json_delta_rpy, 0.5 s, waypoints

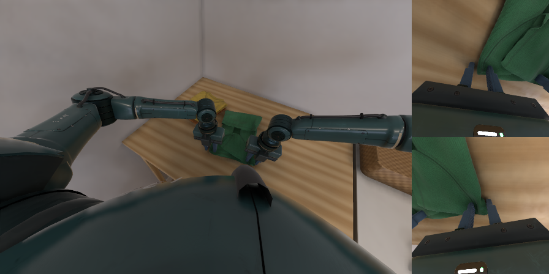R 405 -100 775, 1 11 -99, -8 -99 -11, 27. L 419 77 775, -1 -11 -99, -7 -99 11, 28. Base. Head 14 53. Camera 101 18 1277, 59 15 -79, 25 -97 0

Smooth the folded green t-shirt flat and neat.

{"right": {"position": {"x": 0.1, "y": 2.9, "z": -2.7}, "rotation": {"roll": -0.6, "pitch": 0.2, "yaw": -0.5}, "grip": 0.17}, "left": {"position": {"x": -0.4, "y": -4.2, "z": -3.1}, "rotation": {"roll": -0.3, "pitch": 0.1, "yaw": 0.1}, "grip": 0.19}, "base": {"forward": 0.1, "left": 0.1, "turn_left": 0.0}}
